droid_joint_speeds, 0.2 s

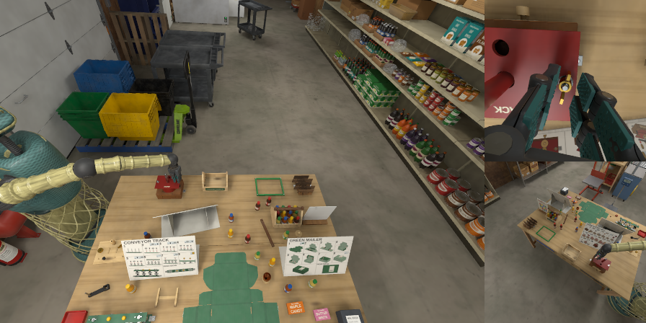R joints 113 -19 36 51 -29 -66 135, 857 278 170, -1 0 -100, 100 0 -1, 24. Torso joints 704. Base. Camera 1469 -594 1518, -9 66 -75, 98 20 6

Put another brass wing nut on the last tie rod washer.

[0.11, 0.03, 0.03, 0.02, 0.05, -0.07, -0.06, 0.79, 0.000, 0.000, 0.000, 0.00]
